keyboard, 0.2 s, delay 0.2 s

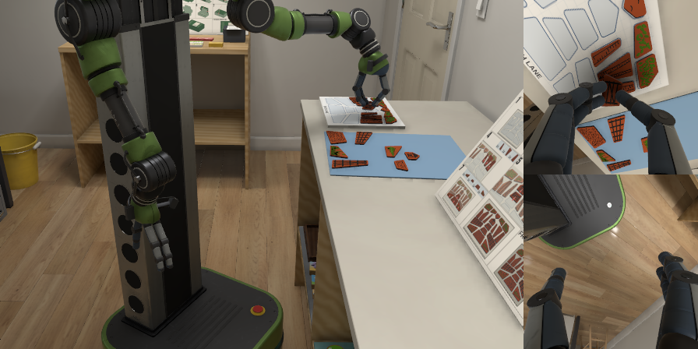R -264 696 1005, 5 99 -14, 64 -14 -76, 126, tips 0 -75 146, 12 74 147, -12 74 147. L 337 456 1479, 0 100 -1, 88 -1 -48, 13, tips 0 16 144, 12 -14 146, -12 -15 146. Base. Camera 1347, 0 43 90, 100 -1 0

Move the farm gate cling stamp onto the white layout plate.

L> a1 f9 w21 q7 x13
